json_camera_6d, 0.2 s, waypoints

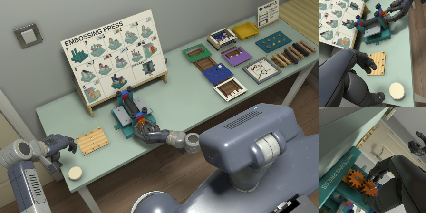R -75 75 1224, -56 -68 48, -83 50 -25, 30, tips 16 23 124, 25 66 125, 6 70 125, -10 43 56, -22 42 51. L -340 182 1023, 0 59 81, -48 71 -51, 50, tips 15 -15 125, 24 -80 126, 6 -80 126, -10 -40 66, -22 -39 59. Base. Camera 1124, 0 -59 -81
{"right": {"position": [-0.075, 0.075, 1.224], "rotation": [0.074, 0.539, 0.839, -0.828, 0.502, -0.249], "gripper": 0.030, "thumb": [0.016, 0.023, 0.124], "index": [0.025, 0.066, 0.125], "middle": [0.006, 0.070, 0.125], "ring": [-0.010, 0.043, 0.056], "little": [-0.022, 0.042, 0.051]}, "left": {"position": [-0.340, 0.182, 1.023], "rotation": [0.876, 0.389, -0.286, -0.483, 0.710, -0.513], "gripper": 0.050, "thumb": [0.015, -0.015, 0.125], "index": [0.024, -0.080, 0.126], "middle": [0.006, -0.080, 0.126], "ring": [-0.010, -0.040, 0.066], "little": [-0.022, -0.039, 0.059]}, "base": [0.000, 0.000, 0.000]}

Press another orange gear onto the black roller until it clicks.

{"right": {"position": [-0.076, 0.073, 1.224], "rotation": [0.075, 0.540, 0.839, -0.828, 0.502, -0.249], "gripper": 0.033, "thumb": [0.016, 0.021, 0.124], "index": [0.025, 0.068, 0.125], "middle": [0.007, 0.073, 0.125], "ring": [-0.011, 0.042, 0.056], "little": [-0.022, 0.042, 0.051]}, "left": {"position": [-0.343, 0.206, 1.060], "rotation": [0.876, 0.389, -0.286, -0.483, 0.709, -0.514], "gripper": 0.067, "thumb": [0.015, -0.005, 0.124], "index": [0.024, -0.088, 0.126], "middle": [0.006, -0.088, 0.126], "ring": [-0.010, -0.040, 0.066], "little": [-0.021, -0.039, 0.059]}, "base": [0.000, 0.000, 0.000]}
